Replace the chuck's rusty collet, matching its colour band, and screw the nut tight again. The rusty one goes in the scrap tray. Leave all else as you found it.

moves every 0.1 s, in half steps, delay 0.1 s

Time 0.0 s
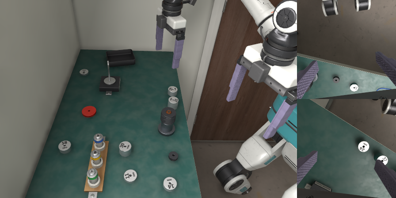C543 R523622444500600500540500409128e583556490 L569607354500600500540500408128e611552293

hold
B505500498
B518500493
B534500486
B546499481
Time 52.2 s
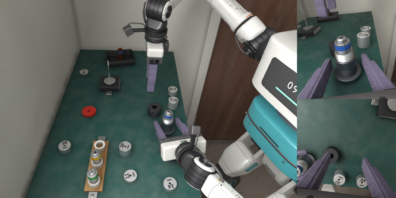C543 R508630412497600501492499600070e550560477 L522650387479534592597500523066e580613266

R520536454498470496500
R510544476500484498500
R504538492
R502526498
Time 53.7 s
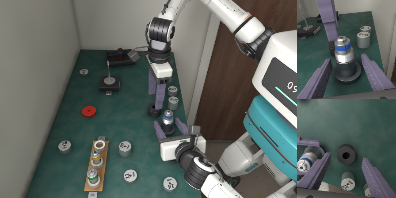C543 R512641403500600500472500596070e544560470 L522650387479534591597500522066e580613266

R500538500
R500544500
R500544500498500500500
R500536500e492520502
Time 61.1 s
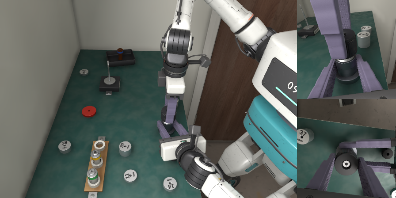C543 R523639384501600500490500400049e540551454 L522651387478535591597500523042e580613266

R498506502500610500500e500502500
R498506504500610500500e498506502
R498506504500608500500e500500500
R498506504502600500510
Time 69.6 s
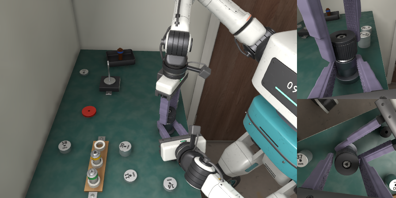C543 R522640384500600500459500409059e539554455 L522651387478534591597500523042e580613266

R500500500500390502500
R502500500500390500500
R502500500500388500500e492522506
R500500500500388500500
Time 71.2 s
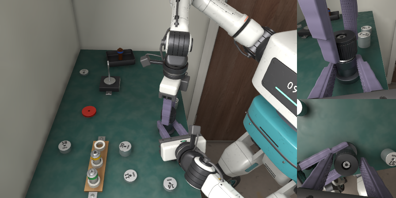C543 R523640384500600500523500597059e536561457 L522651387478534591597500523042e580613266

R500500500500388500500
R500498500500390502500
R500500500500390500500e500500502
R502500500500396500460
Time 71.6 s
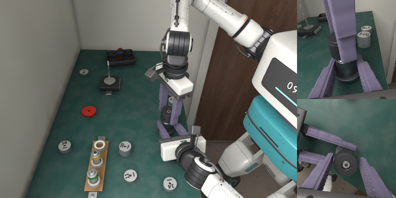C543 R522640384500600500443500582059e535562457 L522651387478534591597500523042e580613266

R500500500500434500460
R500500502500476500460
hold
R498498500500508500490
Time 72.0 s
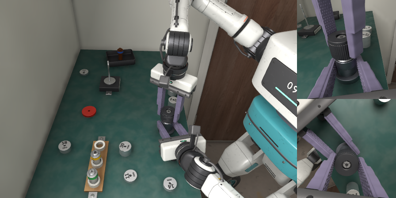C543 R523640384500600500416501554048e535562457 L522651387478535591597500523042e580613266

R498498500500548500490
R500498500500590500490
R500500500500608502500
R500500500502610500500
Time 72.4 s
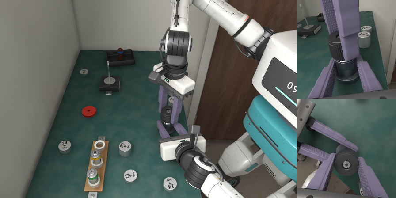C543 R523640384501600500447501585049e536560457 L522651387478535591597500523042e580612266

R498498500502610500500
R498498500500612500500
R500498500500612502500e510480494
R500498500500612502500
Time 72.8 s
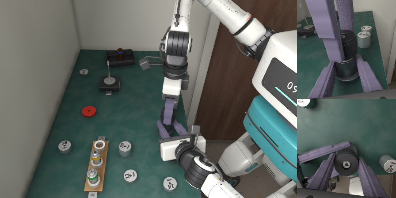C543 R523641384501600500527500596049e538554455 L522651387478535591597500523042e580612266

R500498500500612500500
R498498500500610500500e502494496
R500498500500610500500e498502500
R500498502500612500500e498504502
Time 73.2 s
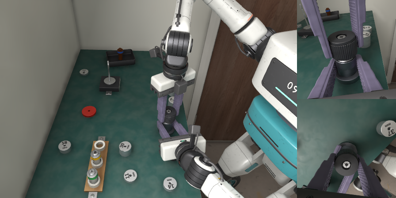C543 R523641384500600500589500545048e540551454 L522651387478535591597500523042e580612266

R500498502500612500500e500500500
R500498502500612500500e500502500
R500498500500612500500
R500498500500610500500e500500498
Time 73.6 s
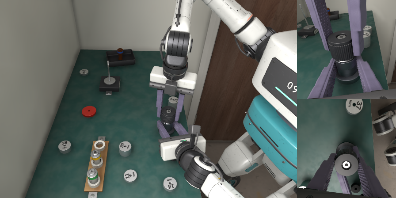C543 R522641384500600500593500463048e540552454 L522651387478535591597500523042e580612266

R500498500500610500500e500500500
R500498502500612500500e498504502
R500498502500612500500e502498500
R500498502500612500500e500502500
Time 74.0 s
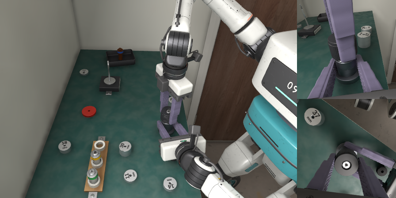C543 R522641384500600500536500407048e540552454 L522651387478535591597500523042e580612266

R500498500502612500500e500498498
R500498500502610500500e498502500
R500498500500610500500
R500498500500612500500e500500502
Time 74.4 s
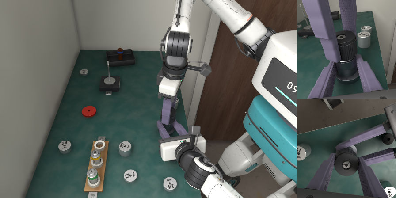C543 R522641384500600500455500411048e540552454 L522651387478534591597500523042e580613266

R500498500500612500500e500500500
R500498500500604500510
R500498500500564500500
R500498500500522500500
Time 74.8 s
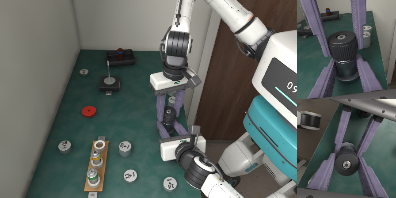C543 R522641384500600500406500467048e541550453 L522651387478535591597500523042e580613266

hold
R502500500500500500500
hold
hold
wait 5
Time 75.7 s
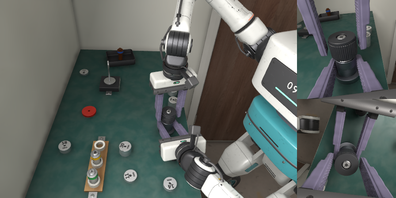C543 R522641384500600500404500471058e541549453 L522651387478534591597500523042e580613266

hold
R502500500500454500500
R502500500500408500500e486526512
R500500500500390502500
R500500502500390502500
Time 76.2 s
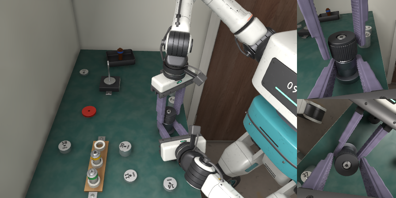C543 R523641384500600500426500433058e540552454 L522651387478534591597500523042e580613266

R500500500500390500500e488524508
R500500500502388500500
R500500500500388500500e490524506
R502500500500388500500
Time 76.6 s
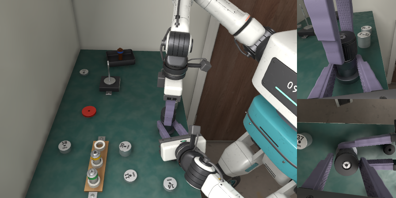C543 R523641384500600500500500400058e537557456 L522651387478534591597500523042e580613266

R500500500500390500500
R500498500500390500500
R500500500500388500500
R500500500500388502500
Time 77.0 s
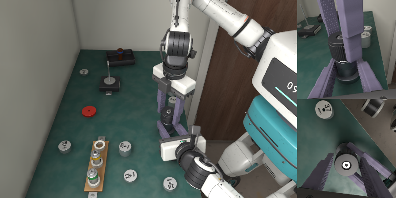C543 R523641384501600500574499433058e536560457 L522651387478534591597500523042e580613266

R500500500500390502500e500502500
R500500500500390500500e504490498
R500500500500388500500
R500500500500388502500e500498500
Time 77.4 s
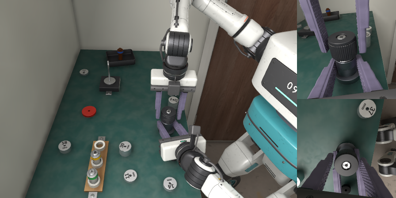C543 R523641384501600500600500509058e536561457 L522651387478534591597500523042e580613266

R502500500500390502500
R500498500500390500500
R500500500500388500500e502494498
R500500500500388500500
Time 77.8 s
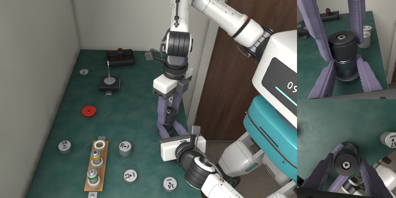C543 R523641384501600500560500580058e535562457 L522651387478534591597500523042e580613266

R502498500500388502500
R500500500500390502500e502498500
R500500500500390500500
R500500500500388500500
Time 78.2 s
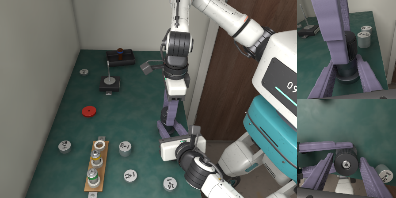C543 R523641384500600500481500598058e536561457 L522651387478534591597500523042e580613266

R500500500500388500500e502496500
R502500500500396500460
R500498500500436500460
R500500502500476500460
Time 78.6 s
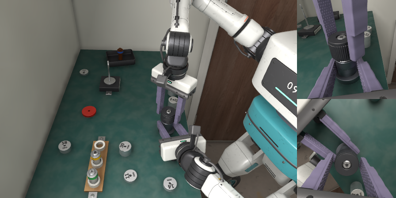C543 R523641384500600500418500557058e536561457 L522651387478534591597500523042e580613266

R500500500
R500500500500508500460
R500500500500548500490
R500500500500590500490
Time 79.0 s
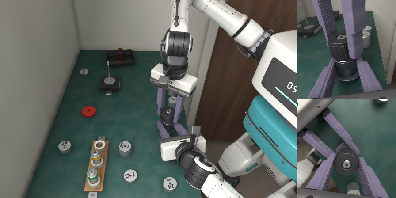C543 R523641384501600500419501559049e536561457 L522651387478534591597500523042e580613266

R500500500500608500490
R500500500500610500500e506484494
R500500500500610500500
R500500500500612500500
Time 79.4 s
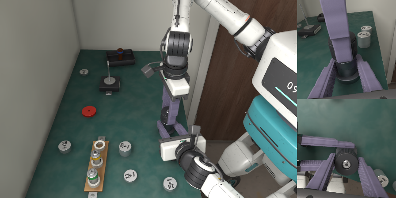C543 R523641384500600500485501599049e537557456 L522651387478535591597500523042e580613266

R500500500502612500500
R500500500502610500500
R500500500500612500500e508482492
R500500502500612500500e502498500
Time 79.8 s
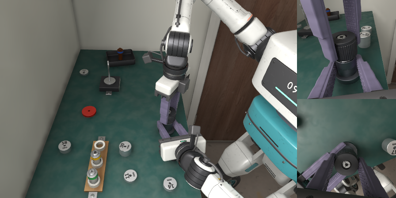C543 R523641384500600500563500577049e540552454 L522651387478534591597500523042e580613266

R500500502500610500500e500500500
R500500502500610500500e500502502
R500500502500612500500e500500496
R500500502502612500500e498502498
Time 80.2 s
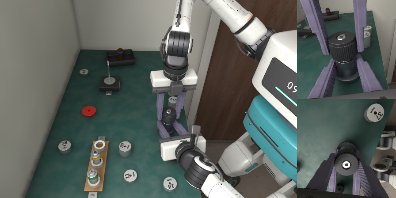C543 R523641384500600499600500505049e540551454 L522651387478535591597500523042e580612266

R500500502500612500500e500500498
R502500502500612500500e498502500
R502500502500612500500e500498498
R502500500500610498500e498502500
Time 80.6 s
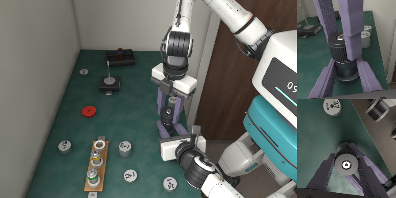C543 R522641384500600500571500429049e540552454 L522651387478535591597500523042e580612266

R502500500500610498500
R502500500500612500500e500500500
R502500500500612500500
R502500500500612498500e498504502
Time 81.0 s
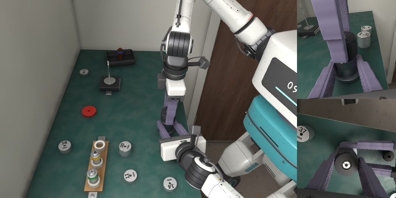C543 R522641384500600500495500400049e540551454 L522651387478534591597500523042e580613266

R502500500500612500500e500502502
R502500500500610500500e498506504
R502500500500610500500
R502500500500604500510e508486496
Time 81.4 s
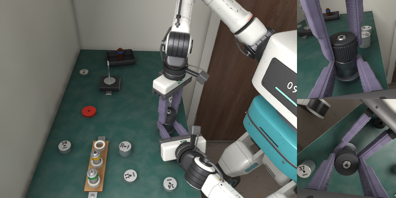C543 R522641384500600500423500436049e540552454 L522651387478534591597500523042e580613266

R502500500500566500500
hold
hold
hold
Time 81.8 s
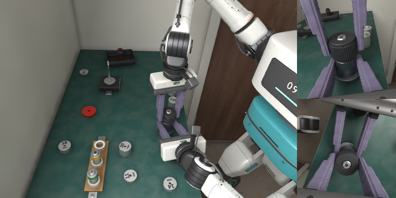C543 R523641384500600500404500471053e541550453 L522651387478534591597500523042e580613266

hold
hold
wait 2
R500498500500458500500
R500498500500416500500
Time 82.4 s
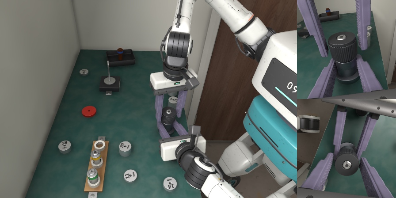C543 R523641384500600500406500467059e541550453 L522651387478534591597500523042e580613266

R500500500500400500500
R500500500500400500500e488526512
R500500500500398500500
R500500500500398500500
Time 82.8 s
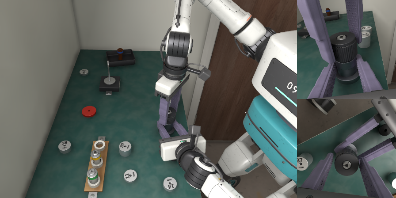C543 R523641384500600500453500412059e539554455 L522651387478534591597500523042e580613266

R500500500500398500500
R500500500500400500500e490522508
R500500500500400500500
R500500500500398500500
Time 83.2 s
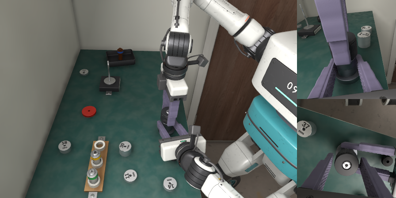C543 R523641384500600500527500404059e537558456 L522651387478535591597500523042e580613266

R502500500500398500500e492518504
R500500500500400500500e498504502
R500500500500400502500
R500500500500398502500
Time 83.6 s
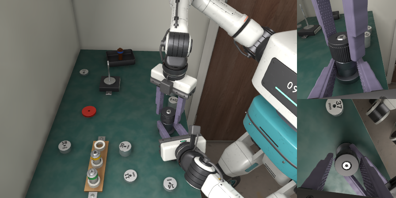C543 R522641384500600500586500448059e536561457 L522651387478535591597500523042e580613266

R500500500500398500500e502496500
R500500500500398500500
R502498500500398500500
R502500500500400500500e500498498
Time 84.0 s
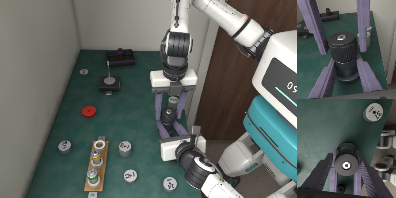C543 R523641384500600500597500522059e536561457 L522651387478534591597500523042e580613266

R500500500500400500500
R500498500500398502500
R500500500500398502500e502496500
R500500500500406500460
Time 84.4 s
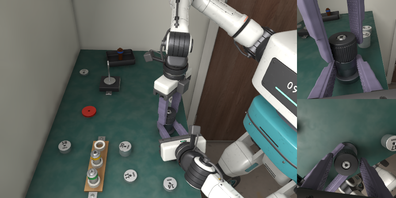C543 R523641384500600500555500583059e535561457 L522651387478534591597500523042e580613266

R500500500500440500460
R500500500500478500460
hold
R500500500500508500500
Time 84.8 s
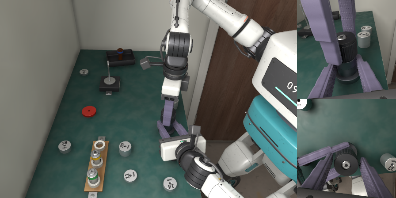C543 R523641384500600500522500598056e536561457 L522651387478534591597500523042e580613266

R500500500500544500460
R500500500500582500490
R500500500500600500490
R500500500500604500490
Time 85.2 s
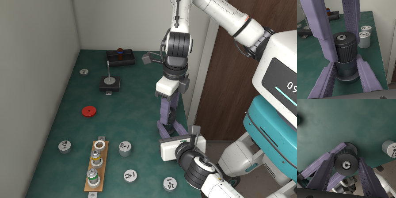C543 R523641384500600500559500581049e536559456 L522651387478535591597500523042e580613266

R500500500500604500500
R500500500500604500500e508482494
R500500500500604500500
R500500500500604500500
